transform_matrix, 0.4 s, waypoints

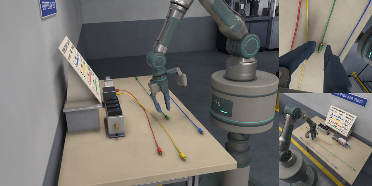R 470 -54 51, -20 5 -98, -95 25 20, 30. Base. Camera 1142 928 554, -44 -83 -33, -87 48 -4
matrix: -0.250 -0.948 -0.198 0.470 -0.968 0.245 0.051 -0.054 0.001 0.204 -0.979 0.051; gripper: 0.030
base: 0.000 0.000 0.000

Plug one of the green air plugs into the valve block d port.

matrix: -0.284 -0.938 -0.197 0.471 -0.959 0.278 0.058 -0.050 0.001 0.205 -0.979 0.010; gripper: 0.020
